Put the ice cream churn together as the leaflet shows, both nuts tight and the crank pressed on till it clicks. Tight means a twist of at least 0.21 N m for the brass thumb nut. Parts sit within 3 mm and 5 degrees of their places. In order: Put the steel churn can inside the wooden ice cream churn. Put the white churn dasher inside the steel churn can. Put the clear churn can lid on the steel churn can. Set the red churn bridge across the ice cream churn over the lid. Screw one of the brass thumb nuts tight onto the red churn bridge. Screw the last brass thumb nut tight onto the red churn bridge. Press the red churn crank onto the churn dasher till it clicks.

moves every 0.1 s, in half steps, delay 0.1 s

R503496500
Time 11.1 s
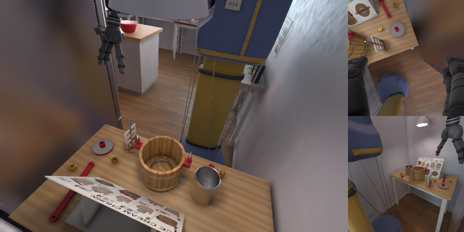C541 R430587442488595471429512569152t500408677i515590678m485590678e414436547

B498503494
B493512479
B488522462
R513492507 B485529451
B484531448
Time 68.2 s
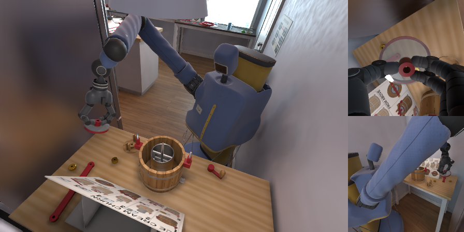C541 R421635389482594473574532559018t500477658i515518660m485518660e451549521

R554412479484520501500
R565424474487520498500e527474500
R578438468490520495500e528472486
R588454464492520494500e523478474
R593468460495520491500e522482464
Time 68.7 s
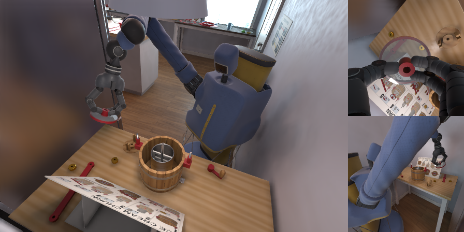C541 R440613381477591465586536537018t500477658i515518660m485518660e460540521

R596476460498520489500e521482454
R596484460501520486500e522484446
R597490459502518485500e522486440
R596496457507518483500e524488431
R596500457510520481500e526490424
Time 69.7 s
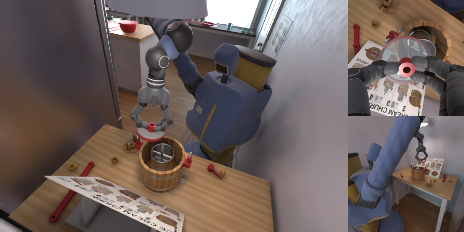C541 R492613359497599487600503503018t500477658i515518660m485518660e482530482

R557532474519514483500e529508431
R532536485515510487500e505520445
R513536494510506491500
R504520499506504495500
R503504500
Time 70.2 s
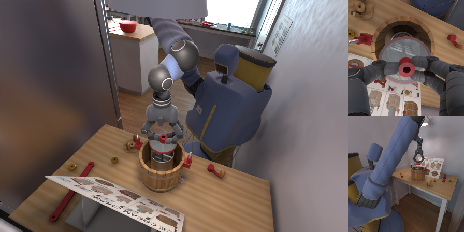C541 R500622355508600500600492494018t500477658i515518660m485518660e485533470

hold
hold
hold
R500502500497500500500
R500506503t500507498i500493497m500491495
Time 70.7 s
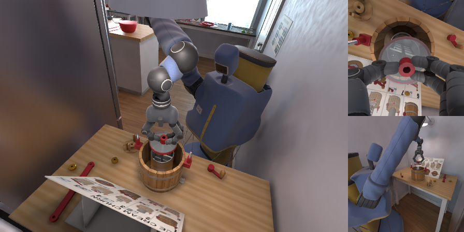C541 R500622355508600499599492493018t500477658i515518660m485518660e484534470

R500508503
R503508500
R504508499
R503508500
R503508500
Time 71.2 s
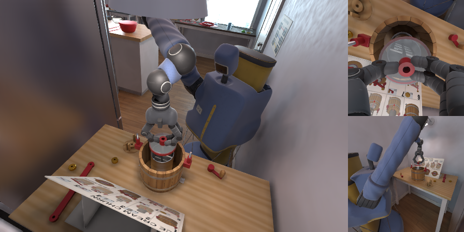C541 R500625356508600499599492493018t500477659i515518660m485518660e481535470

R501508499
R501508499
R503508500
R503508500
R503508500
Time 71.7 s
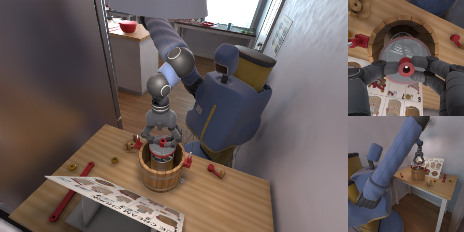C541 R500628356508600499599492493018t500477659i515518660m485518660e479537470

R503510500
R503510500
R501508499
R501508499
R504508499
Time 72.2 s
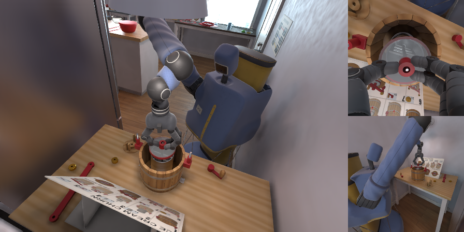C541 R499631355508600499599492493018t500477659i515518660m485518660e477538469

R504508499
R503508500
R503508500
R503508500
R501508499
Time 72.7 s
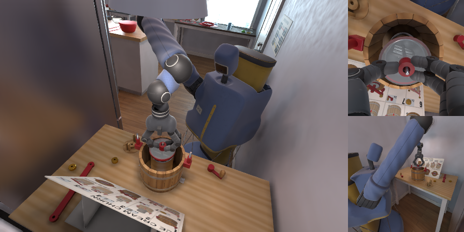C541 R500634356508600499599492493018t500477659i515518660m485518660e476540469

R501508499
R504508499
R504508499
R503508500
R503508500
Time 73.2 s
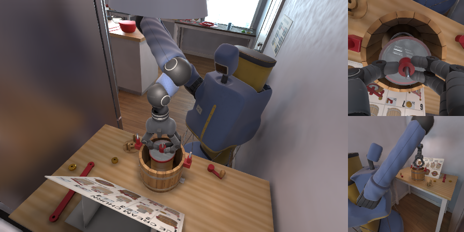C541 R500637355508600499599492493018t500477659i515518660m485518660e474541468

R503508500e494504500
R503508500e494504500
R503510500e493506498
R501512499500500500500e492508497
R501496499e499502499
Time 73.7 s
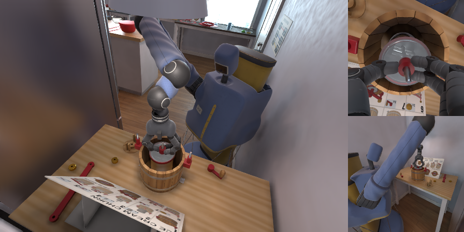C541 R500639355508600498599491493018t500477659i515518660m485518660e473542468

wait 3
R503496500
hold
Rt500504498i500496497m500494497
Rt500501499i500499499m500499499
Rt500499500i500501500m500501500
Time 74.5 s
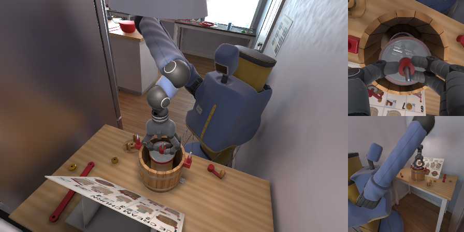C541 R500638355508600498599491493018t500477659i515518660m485518660e473542468

Rt500498500i500503500m500503500
Rt500497500i500504500m500504500
Rt500495500i500507500m500506500
Rt500493500i500509500m500510500
Rt500495500m500508500
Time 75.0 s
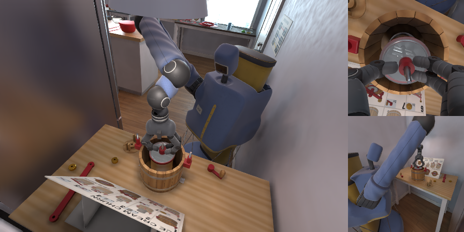C541 R500638356508600498599491493029t500472659i515524660m485524660e473542468

Rt500498500m500504500
hold
hold
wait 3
R503466500497500503500
R503432500494502505500t500499500i500501500m500501500
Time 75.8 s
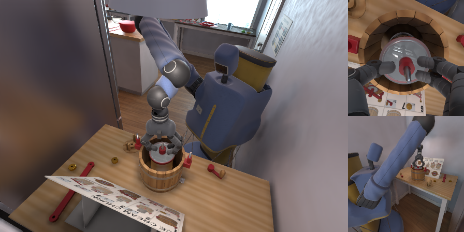C541 R499638356508600498599492493038t500469659i515529660m485529660e474540469

R504406502484502512500
R501398501476502518500e532456560
R488398505476504518500e533456564
R474406504478504517500
R447436504481504514500
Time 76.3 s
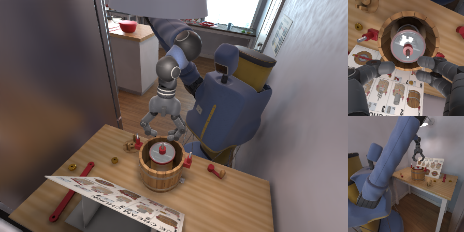C541 R497612356495598481600504491039t500468659i515530660m485530660e482529485

R426470504484504515500
R408500505485504513500
R403520506487504512500e454520541
R402536507488504511500e450526540
R406540506488504511500e449530532
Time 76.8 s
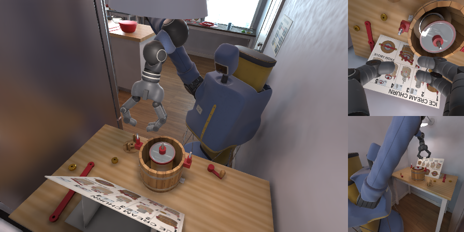C541 R473609357482593467598514486039t500468659i515530660m485530660e473533497

R408546505491504508500e448534525
R406550506493504507500e448536520
R408552505e451536514
R410556505498504504500e456538507
R413558505500504503500e457538500
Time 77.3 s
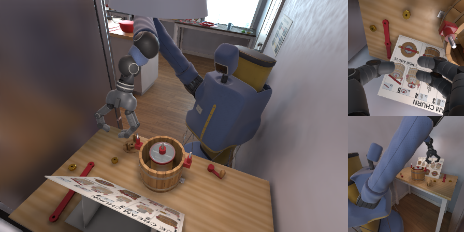C541 R446622359476589462597518482039t500468659i515530660m485530660e460542501

R418560504503504500500e459538493
R419562502504504499500e463538485
R422570503509504498500
R432578502510504496500
R446586503512504495500
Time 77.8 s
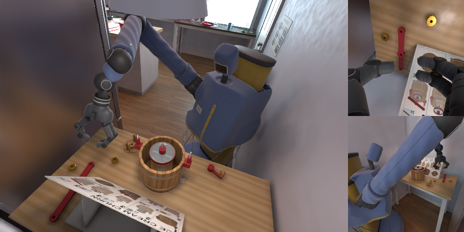C541 R423641360477592468596517479039t500468659i515530660m485530660e450552497

R463590501513504494500e476540452
R480590499515504492500e483536445
R493574498513502494500
R500554500512502495500
R503526500
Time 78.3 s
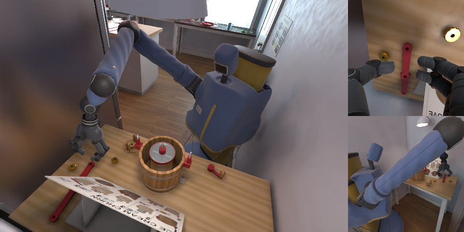C541 R415665361483597480597512479039t500468659i515530660m485530660e446561485

R503504497
hold
hold
R497512497507500493500
R493528493515500487500
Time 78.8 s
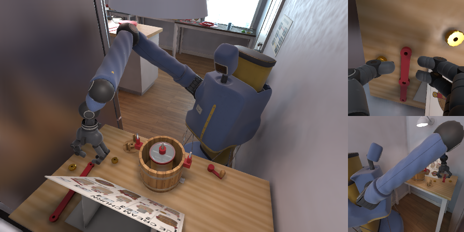C541 R415668361484597482597512478039t500468659i515530660m485530660e446562482

R491538490521500484500
R491536490522500483500
R496532496516502485500
R500528497510502491500
R501526501506500497500
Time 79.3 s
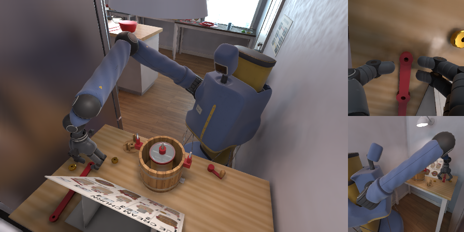C541 R413678359499600498598501479039t500468659i515530660m485530660e447570465

R503524500e498512486
R503512500
hold
R501498499
hold
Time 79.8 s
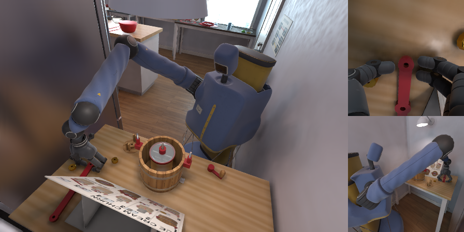C541 R413682359500600500598500479039t500468659i515530660m485530660e447571464

Rt500505500i500496500m500496500
Rt500506500i500495500m500495500
Ri500495500m500495500
Rt500503500i500495500m500495500
Rt500502500i500495500m500495500
Rt500502500i500495500m500495500
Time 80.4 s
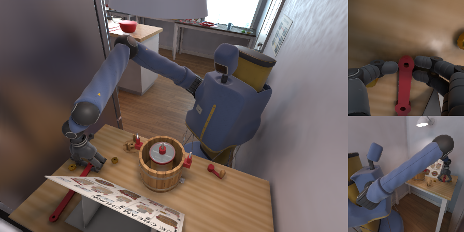C541 R413682359500600500598500479026t500474659i515523660m485523660e447571464

Rt500503500i500495500m500495500
Rt500499500i500495500m500501500
Rt500503497i500497498m500497498
Rt500512493i500491495m500490495
Rt500521488i500485491m500483491
Rt500522487i500483490m500483491
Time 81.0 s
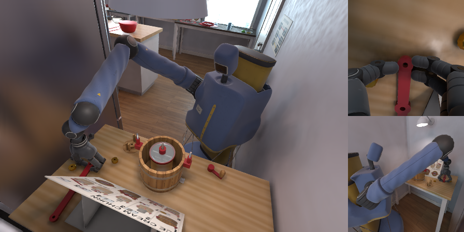C541 R413683359500600500598500479022t500475658i515519660m485520659e447571464

Rt500523487i500481490m500482492
Rt500523486i500480489
Rt500522487i500481490m500483492
hold
Rt500523486i500480489m500482491
R503496500
R503492500
R503484500
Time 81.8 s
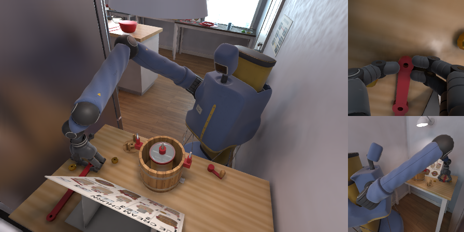C541 R413682359499600500598501479020t500477659i515520660m485519659e447570464

R503474503
R502466506
R504458510
R506456516
R507462517
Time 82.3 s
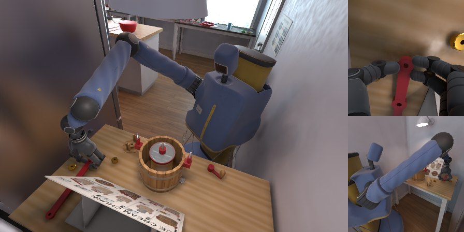C541 R413675361500600500598501479019t500477659i515520660m485518660e449566467

R506470516
R502482509
hold
R503496500
hold
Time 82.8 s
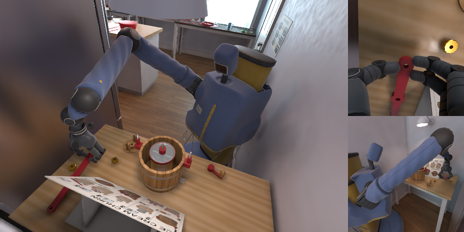C541 R414670364500600500598500479019t500477659i515520660m485518660e450564469

hold
hold
R507504520
R513512542
R514514555497500500500e477500555
R517516555
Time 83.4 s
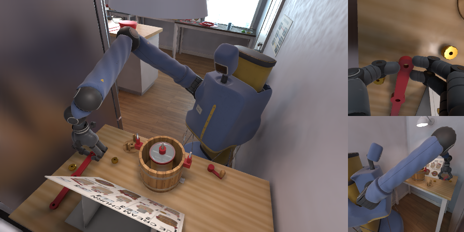C541 R415672370499600500598501479019t500477659i515520661m485518660e447563478

R518514556
R517514558
R515514556i500479488
R515516553
R513516542
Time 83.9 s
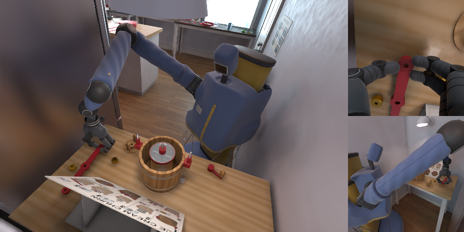C541 R419676384499600499598501479019t500477659i515520661m485518660e442563491

R510516529t500520488i500481489m500486493
R506516516t500517490i500484491m500489495
R504514504
R503508500
Rt500513493i500488493m500491496
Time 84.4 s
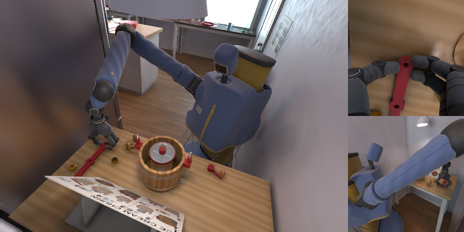C541 R421682391499600499598500479019t500477659i515519661m485518659e439566498

Rt500505498i500496498m500497499
Rt500499500i500501500m500501500
Rt500498500i500502500m500502500
Rt500497500i500503500m500503501
Rt500496500i500504500m500504501
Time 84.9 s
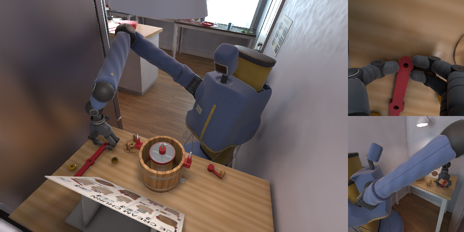C541 R421682391500600499598500479024t500474659i515522661m485520659e439565498

Rt500488500i500512499m500513500
Rt500490499i500512499m500514500
Rm500510500
hold
hold
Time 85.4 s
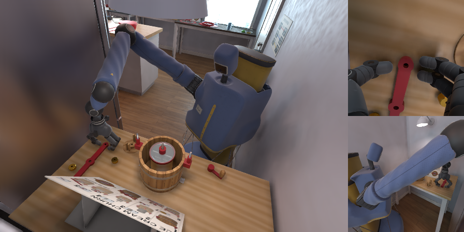C541 R421682391500600499598500479048t500463658i515534660m485534660e439565497

Rt500501500
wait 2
R500484494500502500500e506492492
R497470484500504500500
R491472463500506500500
R481482442501508501500
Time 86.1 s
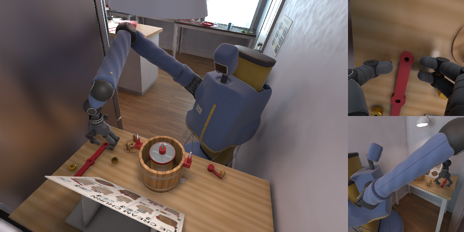C541 R420678387500600499597500477047t500464658i515535660m485534660e441563494

R476490428501510501500
R476492425500510500500
R476492428500510500500
R480496435500510503500e516518427
R487508455500506503500e509518449
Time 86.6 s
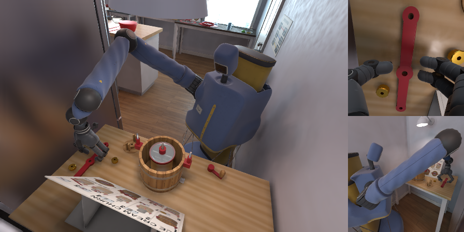C541 R412677368500600500594500467047t500464658i515535660m485534660e445567473

R496518477499504501500e497520473
R498524491
R501524499
R503512500
hold
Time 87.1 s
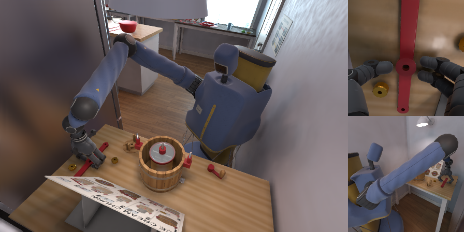C541 R411682365500600500594500466047t500464658i515535660m485534660e444571469

hold
R503498500
hold
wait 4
Rt500504500i500495500m500495500
hold
